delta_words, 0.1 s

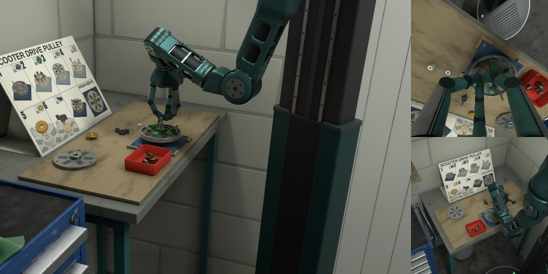R -92 497 1419, 0 100 0, -29 0 -96, 12, tips 0 -12 151, 13 8 152, -14 8 152. Base. Camera 594, 2 37 93, 100 -6 0

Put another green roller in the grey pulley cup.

R down 13 close 12t500503498i491495495m509496495 B500500500
